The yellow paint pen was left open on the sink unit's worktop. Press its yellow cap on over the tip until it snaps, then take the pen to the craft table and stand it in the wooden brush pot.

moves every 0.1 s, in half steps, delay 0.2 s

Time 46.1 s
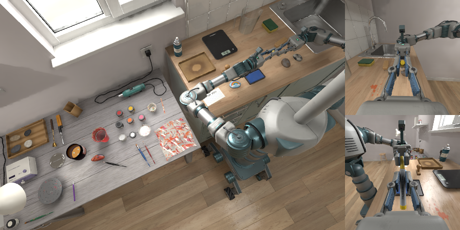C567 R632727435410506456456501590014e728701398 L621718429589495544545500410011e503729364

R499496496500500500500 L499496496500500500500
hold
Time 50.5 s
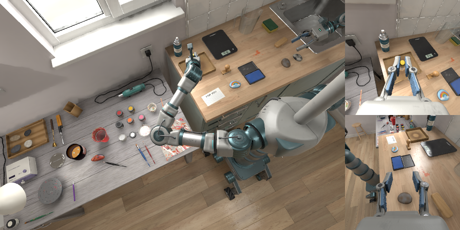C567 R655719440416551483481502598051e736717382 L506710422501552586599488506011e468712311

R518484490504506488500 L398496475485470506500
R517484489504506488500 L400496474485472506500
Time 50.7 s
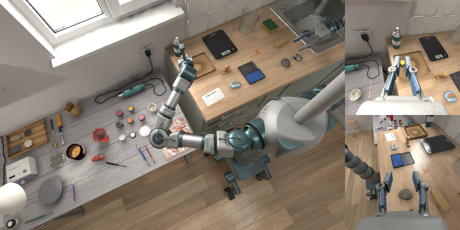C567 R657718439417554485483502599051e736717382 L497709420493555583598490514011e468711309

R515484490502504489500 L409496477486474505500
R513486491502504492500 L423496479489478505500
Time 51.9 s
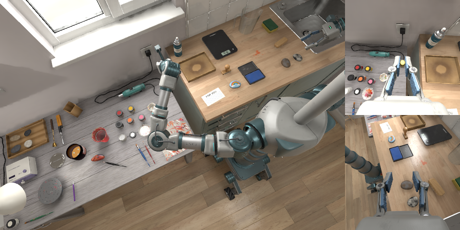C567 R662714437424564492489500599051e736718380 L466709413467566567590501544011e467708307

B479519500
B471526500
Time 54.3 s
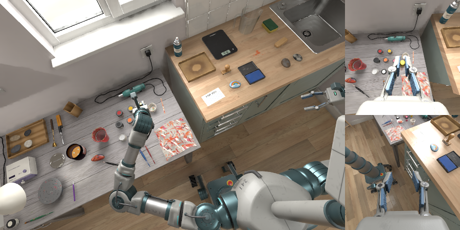C567 R640714346423564504506500600051e704717279 L442709354478566572596500529011e426708248

B505566431
B505567431
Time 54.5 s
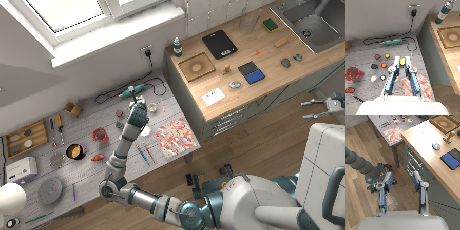C567 R637714336424564512515500599051e694717262 L441709363485566573598500519011e415708259

B505567431
B505565433
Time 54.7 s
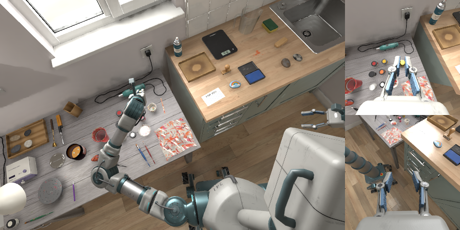C567 R633714325426564520526500597051e682718245 L441709372493566574600501509011e404708272

B505562436
B504557441
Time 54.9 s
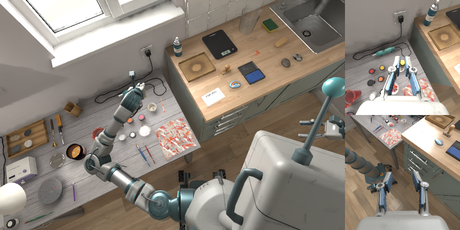C567 R626714311429564530538500592051e660718223 L442709384503566575600500495011e390708293

B503552447
B503545453
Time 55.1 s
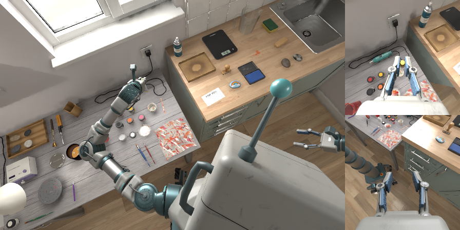C567 R619714302432564536547500588051e646718211 L444709393511566574599500486011e384708307

L505494497 B502538461
B501529470
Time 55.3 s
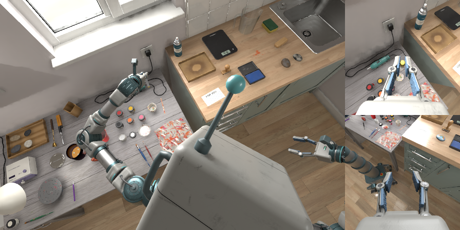C567 R614714297435564540553500585051e639718206 L445709398515567573598500480011e382708313

B501520479
B501511488
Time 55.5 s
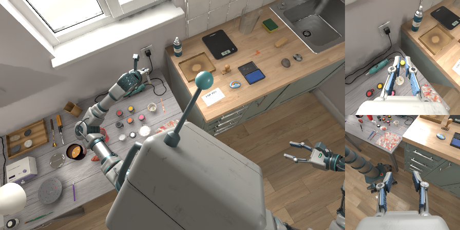C567 R609714292438564544558500582051e629718200 L446709403520566572596500474011e378708322

hold
hold
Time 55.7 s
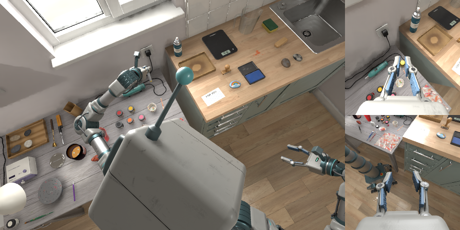C567 R607714289439564546561500580051e623718196 L448709406522566571595500470011e377708328

hold
hold
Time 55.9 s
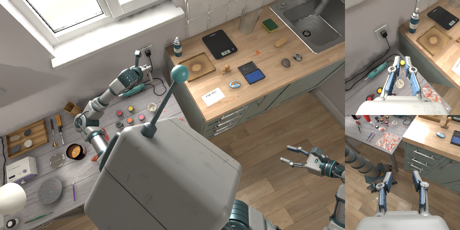C567 R607714289439564547561500579051e622718196 L449709407523566571595500469011e377708329

hold
hold
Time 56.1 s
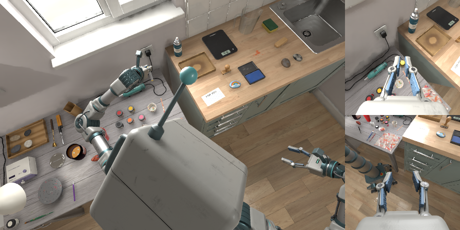C567 R608714288439564547561500579051e622718196 L450709406523566571595501469011e377708329

hold
hold
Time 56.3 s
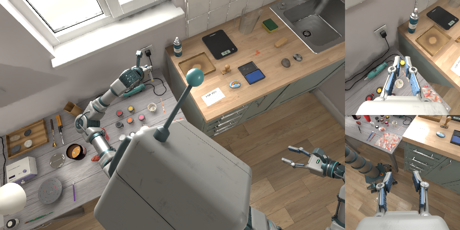C567 R608714288439564547561500579051e622718196 L450709406522566571595501469011e377708329

hold
hold
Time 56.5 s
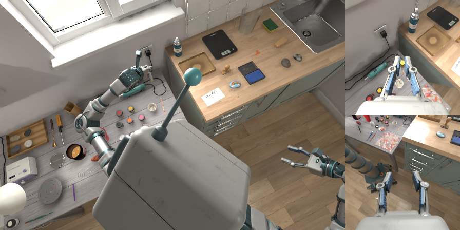C567 R607714288439564547561500579051e622718196 L449709406523566571595501469011e376708329

L475500495500494500500
L449504493500488500500
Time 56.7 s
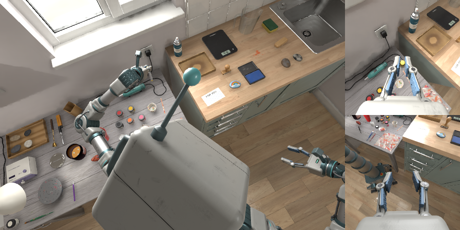C567 R607714288439564547561500579051e622718196 L449709406522566571595501469011e376708329

L426510490500482500500
L410512488500478500500
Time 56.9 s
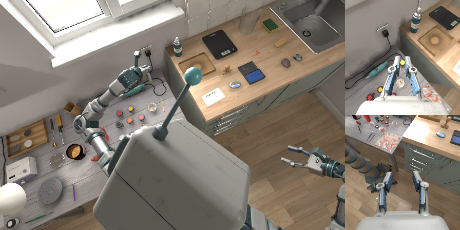C567 R608714289439564547561500579051e622718196 L446709406520566572596501472011e375708328

L400512488500476500500
L395514487500474500500
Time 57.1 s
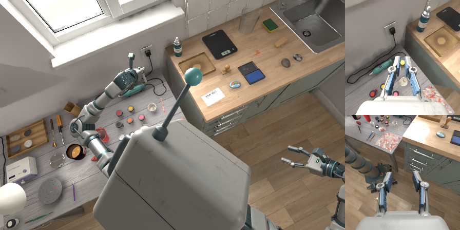C567 R608714288439564547561500579051e622718196 L437711405515566573598501480011e371708324

L392514486500472500500
L393514488499474498500
